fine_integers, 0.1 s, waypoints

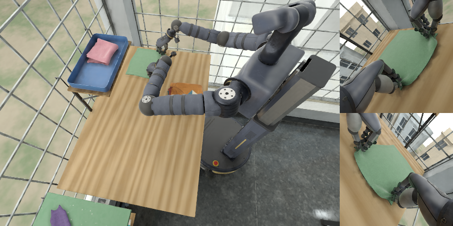R 684 -10 20, 0 0 -100, 58 81 0, 0, tips 14 37 125, 22 51 126, 3 52 125, -13 47 121, -28 49 109. L 582 160 21, 0 0 -100, -100 -8 0, 0, tips 15 -39 125, 22 -52 126, 3 -52 126, -13 -47 121, -28 -49 109. Base. Camera -18 641 934, 32 -32 -89, -73 -68 -2
68352,-1038,2037,-9557,-29919,27,0,1423,3700,12487,2171,5119,12595,337,5157,12548,-1300,4659,12142,-2769,4865,10927,58215,16013,2069,-23106,21265,66,0,1479,-3883,12514,2220,-5174,12610,329,-5208,12587,-1258,-4694,12150,-2766,-4887,10940,0,0,0

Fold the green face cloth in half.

65813,-2713,2037,-9370,-29989,6,0,1955,7294,10696,1902,2971,11541,455,4185,12023,-1298,4649,12140,-2765,4936,10925,55677,14337,2569,-23113,21263,84,0,1962,-7511,10632,1912,-3129,11678,459,-4229,12073,-1257,-4709,12149,-2755,-4930,10939,-35,0,2
